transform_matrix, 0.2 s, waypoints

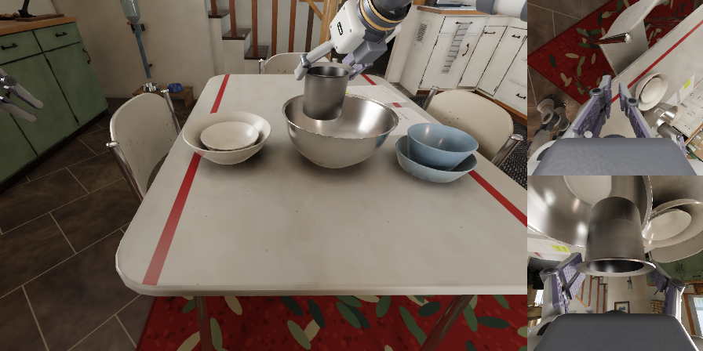R 683 -87 225, 66 29 -70, -40 92 0, 100. L 538 420 202, 41 -27 -87, 78 -39 49, 12. Camera 164 5 360, 79 4 -61, 6 -100 0
right matrix: -0.638 -0.400 0.658 0.683 -0.276 0.917 0.289 -0.087 -0.719 0.003 -0.695 0.225; gripper: 0.100
left matrix: 0.467 0.781 0.415 0.538 0.883 -0.386 -0.267 0.420 -0.048 0.491 -0.870 0.202; gripper: 0.012

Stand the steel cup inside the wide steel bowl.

right matrix: -0.654 -0.343 0.675 0.713 -0.236 0.939 0.248 -0.122 -0.719 0.003 -0.695 0.194; gripper: 0.090
left matrix: 0.467 0.782 0.414 0.538 0.883 -0.386 -0.267 0.420 -0.049 0.490 -0.870 0.201
